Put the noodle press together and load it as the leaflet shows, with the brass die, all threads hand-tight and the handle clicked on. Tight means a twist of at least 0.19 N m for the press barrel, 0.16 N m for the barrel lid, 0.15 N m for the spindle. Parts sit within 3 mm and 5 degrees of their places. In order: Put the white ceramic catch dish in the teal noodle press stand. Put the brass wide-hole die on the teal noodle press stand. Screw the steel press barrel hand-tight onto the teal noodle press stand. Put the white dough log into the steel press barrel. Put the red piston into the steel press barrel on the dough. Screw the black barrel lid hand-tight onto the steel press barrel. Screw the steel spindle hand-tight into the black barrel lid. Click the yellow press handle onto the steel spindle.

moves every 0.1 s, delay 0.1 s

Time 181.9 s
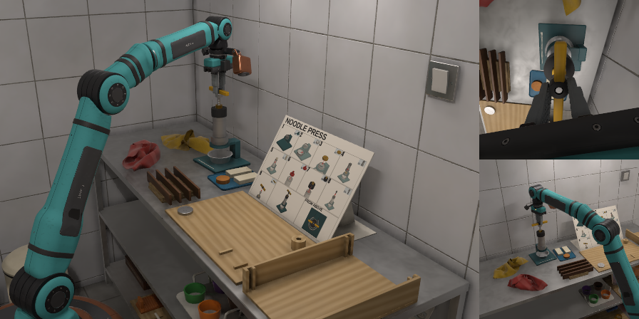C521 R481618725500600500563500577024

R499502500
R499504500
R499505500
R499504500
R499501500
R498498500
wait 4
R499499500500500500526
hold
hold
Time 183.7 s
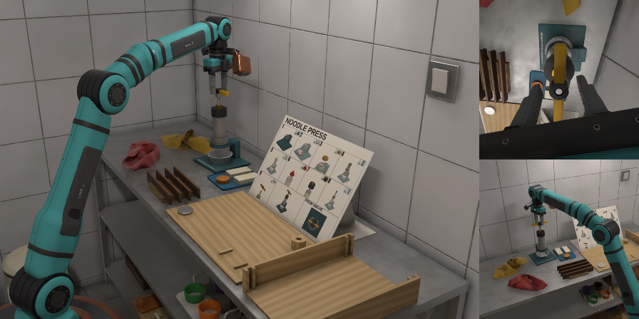C521 R481616726500600499563500577050

R490462485
R479469470
R469480457
R463488449
R463491448
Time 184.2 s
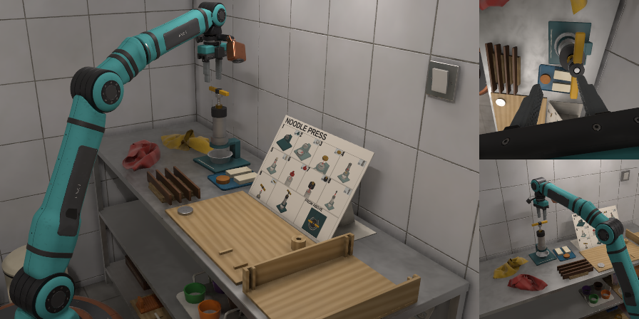C521 R473604714500600500563500577050

R470494458
R477496469
R488498483
hold
hold
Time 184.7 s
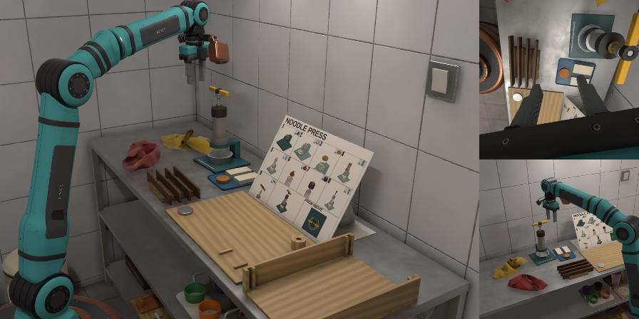C521 R462602699500600500563500577050

R499498499
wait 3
R499498498
hold
R499498497
hold
hold
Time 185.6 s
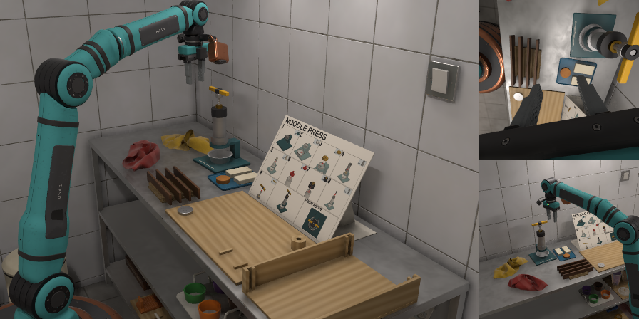C521 R462602699500600499563500577050

hold
hold
hold
hold
hold
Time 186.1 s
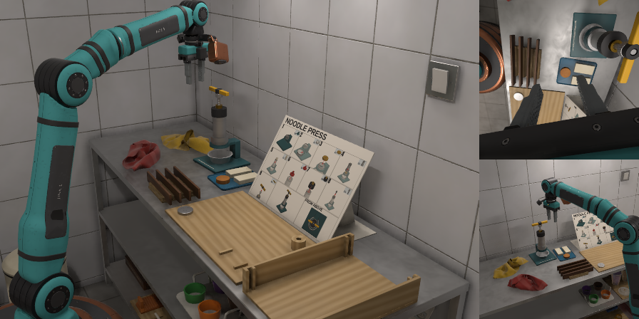C521 R462602699500600500563500577050

hold
hold
hold
hold
hold
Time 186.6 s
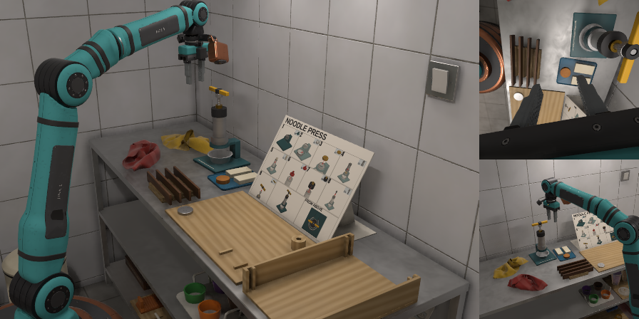C521 R462602699500600500563500577050

done
